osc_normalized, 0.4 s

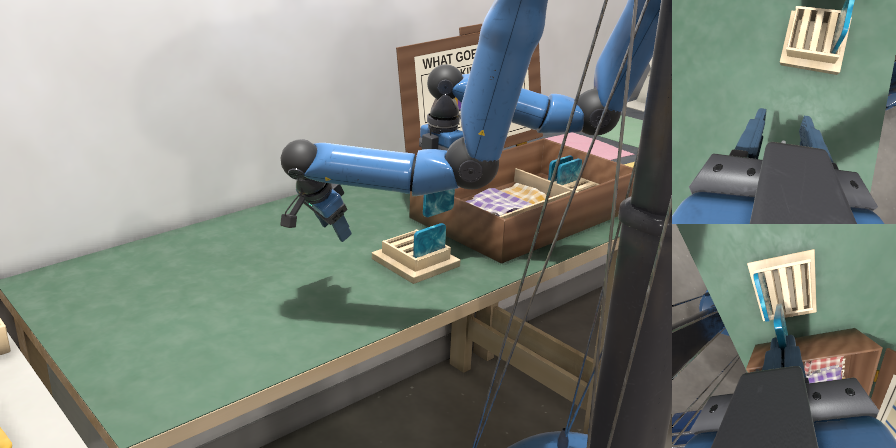R 370 101 993, 1 0 -100, 100 1 1, 8. L 401 365 945, 20 -50 -84, -98 -5 -20, 50. Base. Camera -872 1269 1678, 74 -53 -42, -58 -81 -1

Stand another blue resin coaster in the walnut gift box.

[0.140, -0.447, 0.076, 0.000, 0.000, 0.000, 0.89, 0.000, 0.000, 0.000, 0.000, 0.000, 0.000, -0.06, 0.000, 0.000, 0.000]
